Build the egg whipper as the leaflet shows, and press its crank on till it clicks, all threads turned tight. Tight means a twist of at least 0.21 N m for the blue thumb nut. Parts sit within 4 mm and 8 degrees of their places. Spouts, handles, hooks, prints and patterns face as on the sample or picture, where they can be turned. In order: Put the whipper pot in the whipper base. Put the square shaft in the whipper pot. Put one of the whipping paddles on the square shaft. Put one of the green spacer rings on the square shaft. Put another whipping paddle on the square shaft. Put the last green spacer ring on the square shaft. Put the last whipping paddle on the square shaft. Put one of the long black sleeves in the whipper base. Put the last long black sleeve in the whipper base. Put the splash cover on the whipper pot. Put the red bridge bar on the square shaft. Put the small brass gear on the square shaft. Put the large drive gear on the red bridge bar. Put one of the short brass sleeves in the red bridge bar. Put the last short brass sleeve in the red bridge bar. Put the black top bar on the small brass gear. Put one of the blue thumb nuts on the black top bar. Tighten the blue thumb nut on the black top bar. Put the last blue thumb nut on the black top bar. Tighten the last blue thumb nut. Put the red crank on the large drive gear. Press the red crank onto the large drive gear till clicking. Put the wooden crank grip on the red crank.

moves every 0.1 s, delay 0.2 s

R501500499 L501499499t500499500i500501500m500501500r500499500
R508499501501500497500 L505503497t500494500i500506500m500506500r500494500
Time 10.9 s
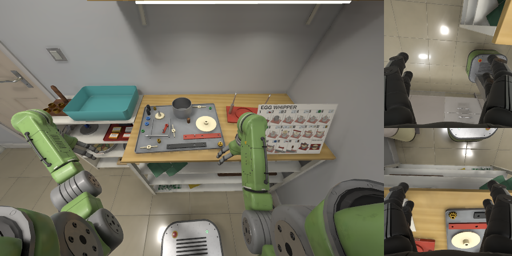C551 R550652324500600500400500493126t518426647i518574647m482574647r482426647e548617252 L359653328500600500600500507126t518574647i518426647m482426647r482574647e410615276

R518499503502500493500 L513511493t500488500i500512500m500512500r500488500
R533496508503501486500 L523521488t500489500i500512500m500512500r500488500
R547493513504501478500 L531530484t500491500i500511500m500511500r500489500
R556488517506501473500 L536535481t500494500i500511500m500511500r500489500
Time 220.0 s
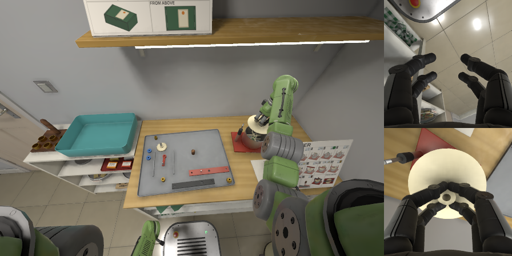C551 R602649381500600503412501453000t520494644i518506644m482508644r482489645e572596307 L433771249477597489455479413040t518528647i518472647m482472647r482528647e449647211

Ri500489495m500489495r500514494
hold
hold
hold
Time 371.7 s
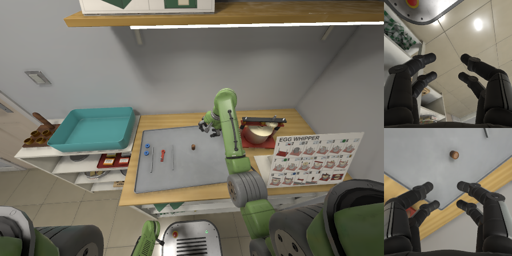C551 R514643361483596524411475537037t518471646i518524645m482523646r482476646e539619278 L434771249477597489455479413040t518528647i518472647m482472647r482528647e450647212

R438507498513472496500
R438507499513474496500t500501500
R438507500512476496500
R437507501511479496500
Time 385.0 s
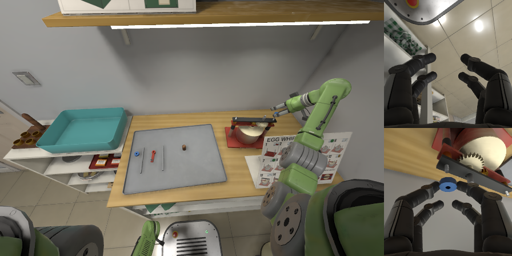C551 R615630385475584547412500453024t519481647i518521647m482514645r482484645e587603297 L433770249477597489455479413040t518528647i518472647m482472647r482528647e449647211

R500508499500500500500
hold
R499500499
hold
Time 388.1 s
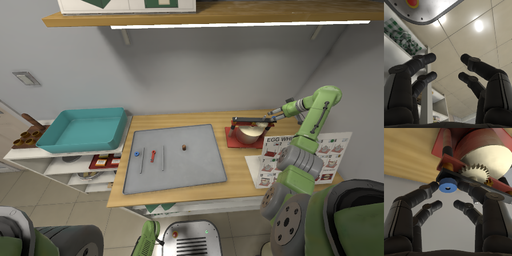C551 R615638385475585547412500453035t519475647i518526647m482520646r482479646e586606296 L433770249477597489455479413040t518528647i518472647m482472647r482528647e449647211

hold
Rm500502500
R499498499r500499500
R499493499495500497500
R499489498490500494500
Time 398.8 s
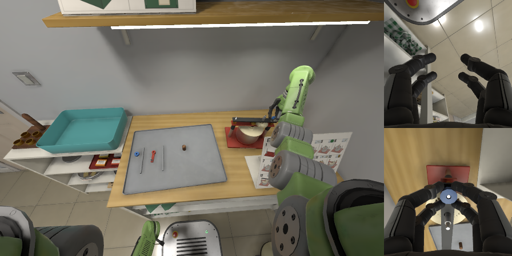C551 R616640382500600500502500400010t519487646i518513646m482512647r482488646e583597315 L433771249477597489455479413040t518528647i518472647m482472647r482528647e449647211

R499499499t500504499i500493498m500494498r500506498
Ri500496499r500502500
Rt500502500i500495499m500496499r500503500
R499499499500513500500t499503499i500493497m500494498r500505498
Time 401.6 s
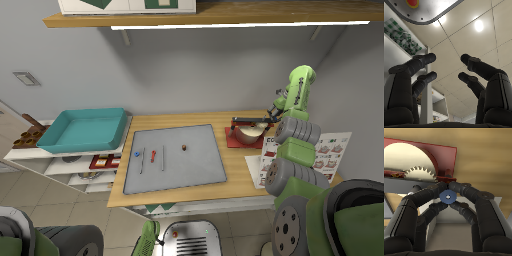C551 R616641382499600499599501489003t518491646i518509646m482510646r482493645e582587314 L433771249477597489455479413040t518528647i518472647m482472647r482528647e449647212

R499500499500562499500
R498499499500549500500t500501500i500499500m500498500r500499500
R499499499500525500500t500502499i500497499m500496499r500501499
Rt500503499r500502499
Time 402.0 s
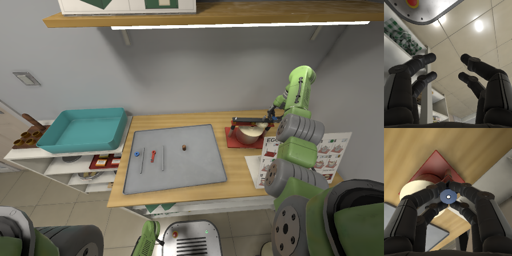C551 R616641382500600500559500420004t518490646i518510646m482510646r482492646e582584313 L433771249477597489455479413040t518528647i518472647m482472647r482528647e449647212

Rt500502500m500497499r500501500
Rt500501500i500499500m500498499r500500501
Rt500499500m500499500r500499500
Rt500496500i500503500m500503500r500495500
Rt500493501i500507501m500507501r500491501
Rt500492501i500509501m500508501r500490501
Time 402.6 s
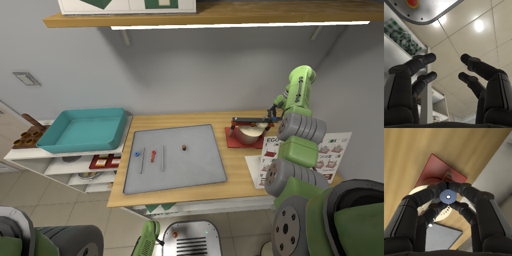C551 R616641382500600500555500416003t518490646i518509646m482509646r482492646e582584313 L433771249477597489455479413040t518528647i518472647m482472647r482528647e449647212

Rt500495500i500509501m500508500
Rm500504500
Ri500502500r500499500
hold
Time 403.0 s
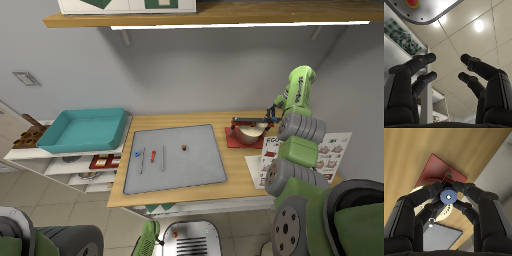C551 R616641382500600500555500416020t518482647i518518647m482517647r482482647e582584313 L433771249477597489455479413040t518528647i518472647m482472647r482528647e449647211

Ri500499500
hold
R499499499500487500500
R498499499500464500500e500508501
R498498499500446500500
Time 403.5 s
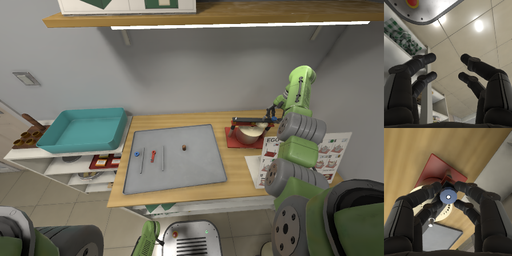C551 R616641382500600500560500420020t518482646i518518647m482518647r482482647e582584313 L433771249477597489455479413040t518528647i518472647m482472647r482528647e449647212

R499499498500440500500
R499498499501439500500
R499500498500439500500e501512501 Le500500502
R499499499500439500500
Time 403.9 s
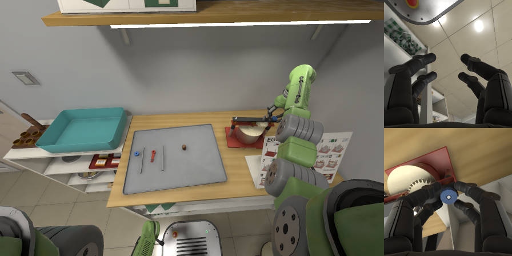C551 R616640382500600500599500488020t518482646i518518647m482518647r482482647e582587313 L433770249477597489455479413040t518528647i518472647m482472647r482528647e449647211

R499498499500438500500
R499499499500438500500
R499499498500439500500
R499499498500439500500
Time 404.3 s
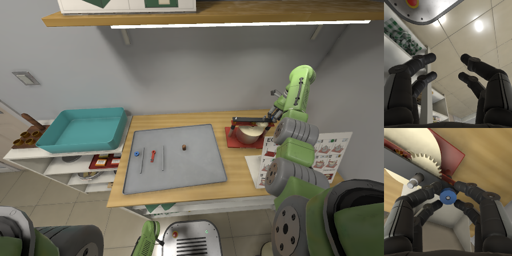C551 R616640382500600500572500570020t518482646i518518647m482518647r482482647e582591314 L433770249477597489455479413040t518528647i518472647m482472647r482528647e449647211

R499498499500439500500
R499498499500439500500e501507502 Le500500501
R499499499500439500500
R499500498500439500500
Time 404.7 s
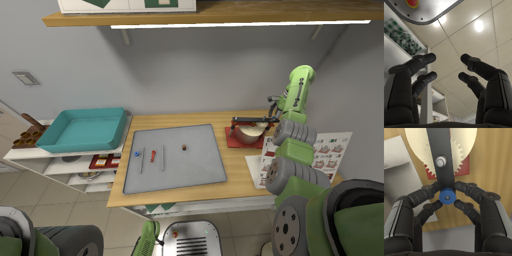C551 R616640382500600500493500600020t518482646i518518647m482518647r482482647e582593314 L433770249477597489455479413040t518528647i518472647m482472647r482528647e449647211

R499498499500438500500
R499498498500438500500
R498498499500439500500
R498499498500439500500
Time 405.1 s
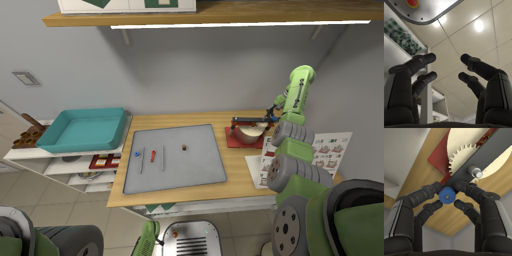C551 R616640382500600500418500558020t518482646i518518647m482518647r482482647e583595315 L433770249477597489455479413040t518528647i518472647m482472647r482528647e449647211

R499499499500439500500
R499500498500439500500
R499498499500439500500
R499498499500438500500
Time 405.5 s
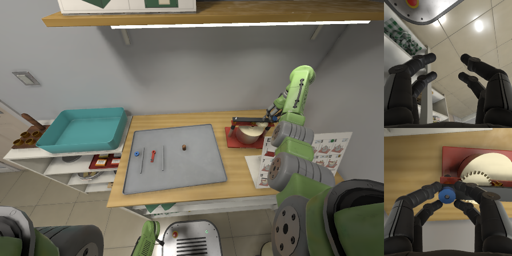C551 R616641382499600500403499474020t518482646i518518647m482518647r482482647e583596315 L433770249477597489455479413040t518528647i518472647m482472647r482528647e449647211

R499498499501438500500
R499499498501439500500
R499499498501439500500
R499499499500452500500t500505500i500495500m500495500r500505500
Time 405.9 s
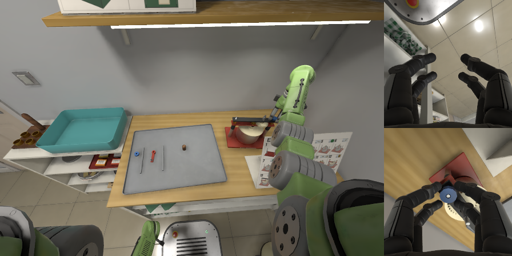C551 R616640382499600500459500409020t518482646i518518647m482518647r482482647e583596315 L433770249477597489455479413040t518528647i518472647m482472647r482528647e449647211

R499498499500475499500
Ri500495500m500495500r500505500
Rt500501500i500498500m500498500r500502500
Rt500504499i500493498m500493498r500507498
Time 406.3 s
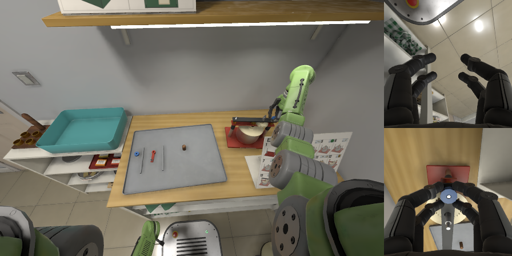C551 R616640382500600500502500400011t518487646i518514647m482514647r482486647e583597315 L433770249477597489455479413040t518528647i518472647m482472647r482528647e449647211

Rt500508497i500488495m500489495r500511495
Rt500505498i500493497m500493497r500507497
Ri500495498m500497499r500502499
R498498499500513500500t500503499i500495498m500496499r500503499
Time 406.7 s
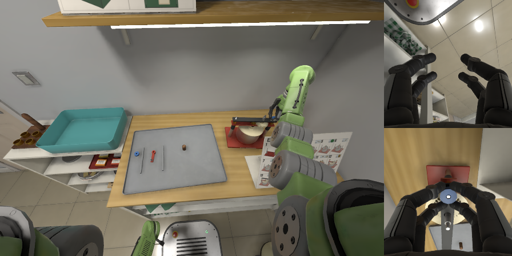C551 R616641382500600500501500400004t519490645i518510645m482508645r482493644e582597315 L433770249477597489455479413040t518528647i518472647m482472647r482528647e449647211

R498498499500536500500t500504498i500493497m500495498r500504498
R498498499501554500500t500504499r500504499
R498498499501561500500t500505498i500493497m500493497r500505498
R498498499500562500500t500505498i500492497m500492497r500506498
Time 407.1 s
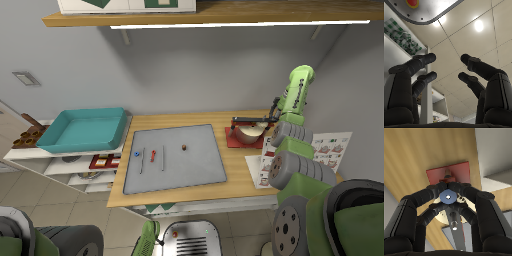C551 R616641382500600500459500409001t519491645i518508645m482508645r482493644e582596315 L433770249477597489455479413040t518528647i518472647m482472647r482528647e449647211

R498498499500562500500t500506498i500490496m500491496r500508497e500499501 Le500500501
R498498499500562500500
R499498499500562500500
R499498499500562500500i500493497m500493497r500507497
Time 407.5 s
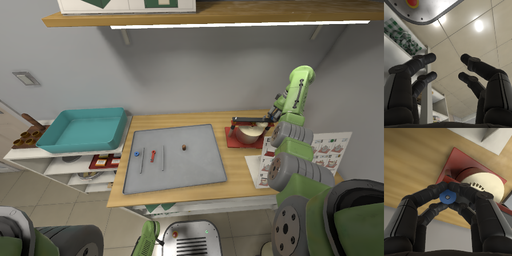C551 R616641382500600500404500474000t519493645i518506644m482507644r482494644e582596315 L433770249477597489455479413040t518528647i518472647m482472647r482528647e449647211

R499498499500561500500t499502500i500496499m500495499r500504499
R498498499500561500500t499501500i500498500m500498500r500502500e499498500
R498498499500562500500t499500500i500499500m500499500r500501500
R498499499500562500500t499500500i500500499m500500501r500501500
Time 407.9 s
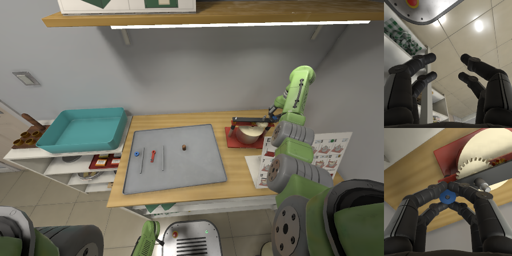C551 R616640382500600500418500558000t519492646i518507645m482506645r482493645e582595314 L433770249477597489455479413040t518528647i518472647m482472647r482528647e449647211

R498499499500561500500i500501500m500501500r500499500e500498500 Le500500502
R498499499500562500500t499500500m500501500
R498499499500562500500t500499500i500501500m500501500
R498499499500561500500r500499501
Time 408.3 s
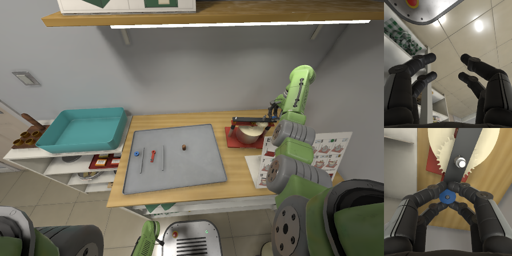C551 R616640382500600500493500600000t519491646i518507645m482507645r482492645e582594314 L433770249477597489455479413040t518528647i518472647m482472647r482528647e449647211

R498499499500561500500i500502501m500501501
R498499499501561500500e499496498
R497499499501562500500
R497499499500562500500m500501500e499496499
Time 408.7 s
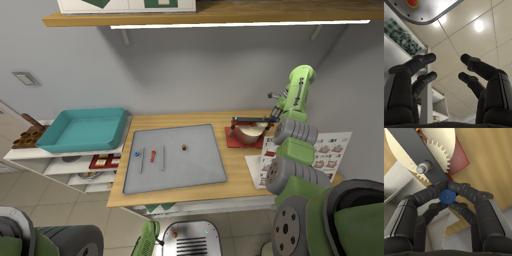C551 R616641382500600500572500569002t519491646i518508646m482508646r482493646e582591314 L433770249477597489455479413040t518528647i518472647m482472647r482528647e449647211

R498499500500562500500
R498499500500561500500r500498500
R498499499500561500500
R498499500500561500500e499492499
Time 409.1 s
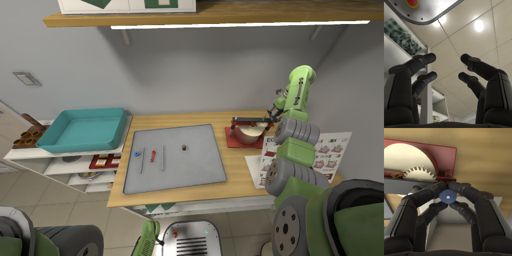C551 R616641382500600500599500488003t519491646i518509646m482509646r482493646e582588314 L433771249477597489455479413040t518528647i518472647m482472647r482528647e449647212

R499499499500561499500
R499499499500548499500
R499499499500525500500r500499501
hold
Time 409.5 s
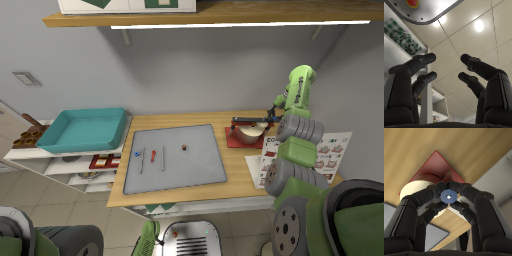C551 R616641382500600500560500420003t519491646i518510646m482510646r482491645e582585313 L433770249477597489455479413040t518528647i518472647m482472647r482528647e449647211

hold
Rm500499500
Rt500498500i500502500m500501500r500497500
Rt500494500i500506500m500505500r500494500
Rt500492500i500508500m500507500r500491500
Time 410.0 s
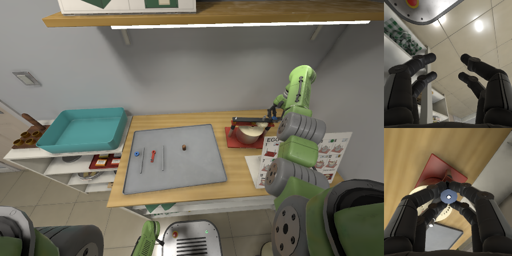C551 R616641382500600500554500416004t519490646i518510646m482511646r482491646e582584313 L433770249477597489455479413040t518528647i518472647m482472647r482528647e449647211

Rt500494501i500508501m500507501r500492501
R499499498i500507501m500505501r500495501
Ri500503500m500502500
Ri500501500
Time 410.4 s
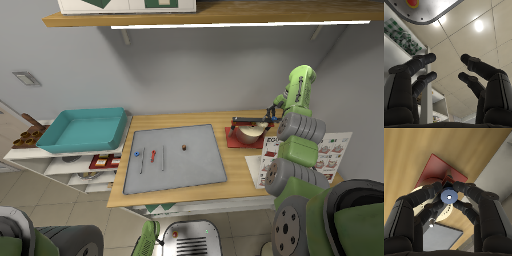C551 R616641382500600500555500416019t519483647i518518647m482517647r482482647e582584313 L433770249477597489455479413040t518528647i518472647m482472647r482528647e449647211

R499499499500497500500i500499500
R498499499500476500500
R498499499501453500500
R498499499500441500500e500513501 Le500500501
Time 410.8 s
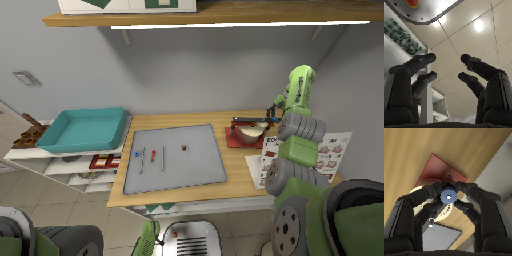C551 R616641382500600500565500424020t519482647i518518647m482518646r482482647e582584313 L433770249477597489455479413040t518528647i518472647m482472647r482528647e449647211

R499498499500439500500
R499498499500439500500
R499499498500439500500
R499499498500439500500
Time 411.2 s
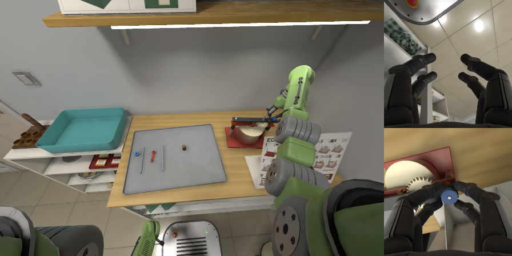C551 R616641382500600500600500499020t519482647i518518647m482518646r482482647e582589314 L433771249477597489455479413040t518528647i518472647m482472647r482528647e449647211

R499499498500439500500
R499499499500438500500e501509502 Le500499500
R499499499500438500500
R499498499500439500500
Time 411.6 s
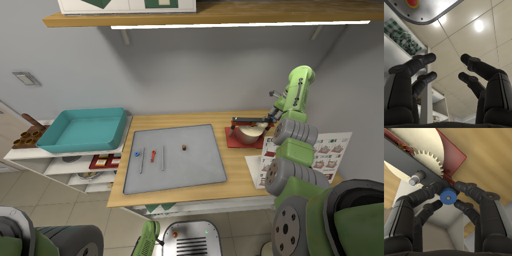C551 R616641382500600500564500577020t519482647i518518647m482518646r482482647e582592314 L433771249477597489455479413040t518528647i518472647m482472647r482528647e449647211

R499499499500439500500
R499499498500438500500
R499498498500438500500
R499498499500439500500
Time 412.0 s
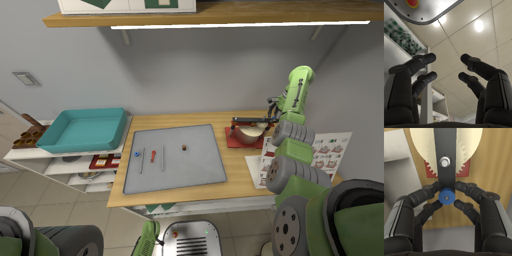C551 R616641382500600500481500598020t519482647i518518647m482518646r482482647e582595314 L433771249477597489455479413040t518528647i518472647m482472647r482528647e449647211

R499499499500439500500
R499499499500439500500
R499499498500439500500
R499498498500438500500
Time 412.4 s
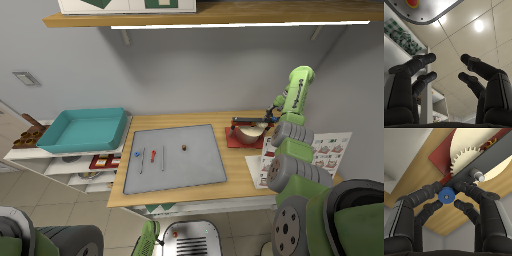C551 R616641382500600500412500548020t519482647i518518647m482518646r482482647e582596315 L433771249477597489455479413040t518528647i518472647m482472647r482528647e449647211

R498499499500438500500
R498499499500439500500
R499499499500439500500
R499498499500439500500
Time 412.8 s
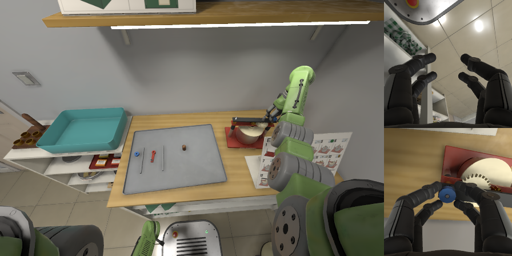C551 R616641382499600500407499463020t519482647i518518647m482518646r482482647e583596315 L433771249477597489455479413040t518528647i518472647m482472647r482528647e449647211

R499499498500438500500
R499499498501438500500
R499498498501443500500t500503500i500497500m500497500r500503500
R499498499500463499500t500506500i500495500m500495500r500506500
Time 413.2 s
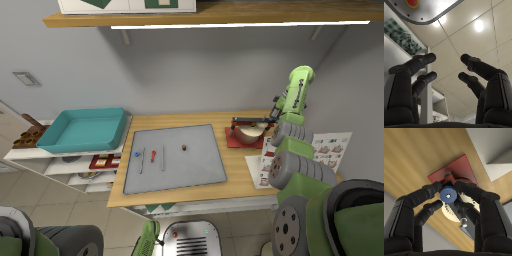C551 R616641382499600500470500405020t519482647i518518647m482518646r482482647e583596315 L433771249477597489455479413040t518528647i518472647m482472647r482528647e449647211

R499498499500485499500i500495500
Rt500504500i500495500m500495500r500505500
Rt500503498i500495498m500496498r500505498
Rt500506497i500491496m500492497r500509496
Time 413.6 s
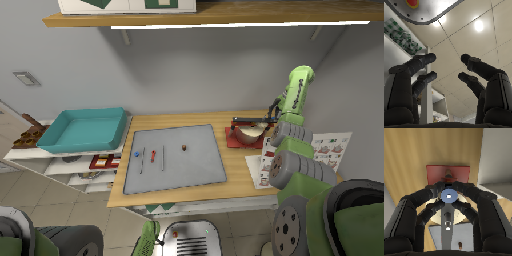C551 R616641382500600500503500400010t519488647i518514647m482513647r482487647e582597315 L433771249477597489455479413040t518528647i518472647m482472647r482528647e449647211

Rt500504498i500494497m500496498r500505497
Rm500497499r500503499
R498498499500504500500t500504499i500494498m500496499r500503499
R498498499500525500500i500493497m500495498r500504498
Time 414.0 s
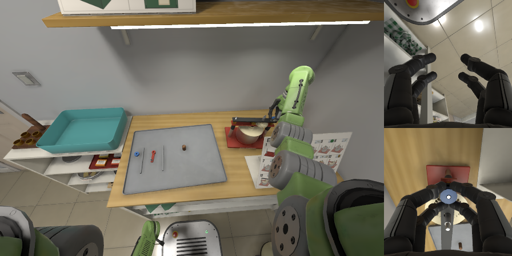C551 R616641382500600500502500400005t519490646i518511646m482510645r482492644e582597315 L433771249477597489455479413040t518528647i518472647m482472647r482528647e449647211

R498498499501547500500
R498498499501559500500t499505498i500492497m500493497r500505498
R498498499500561500500t499506498i500491497m500492497r500506498e500500501 Le499500500
R498498499500562500500t499506497i500490496m500491496r500508497
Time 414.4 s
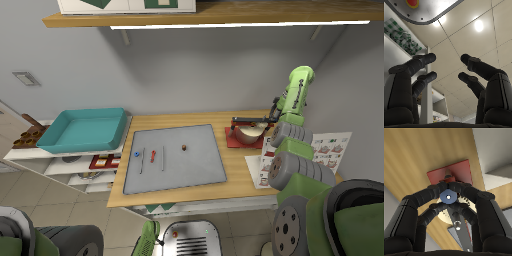C551 R616641382500600500450500414001t519492645i518509645m482508645r482494644e582597315 L433771249477597489455479413040t518528647i518472647m482472647r482528647e449647211

R498498500500562500500m500492497r500507497
R498498500500562500500t500504498i500494497m500495498r500505498
R497498499500562500500t500502500i500496499m500498500r500502500
R497498500500562500500t500501500i500498499m500499500r500501500
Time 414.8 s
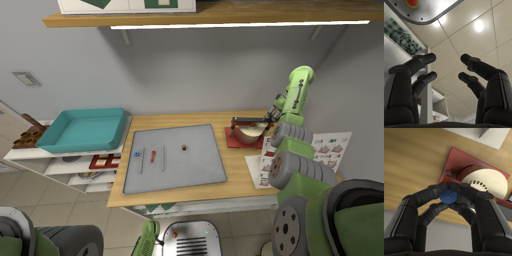C551 R616641382500600500401500483000t519492645i518508645m482507644r482495644e582596315 L433771249477597489455479413040t518528647i518472647m482472647r482528647e449647212

R498498500500562500500t500501500i500499500m500500501r500500501
R498498500501562500500t500501499
R498498499501562500500t499500499i500500501m500501500r500499500
R498498499500562500500t499500500m500501500e500498499
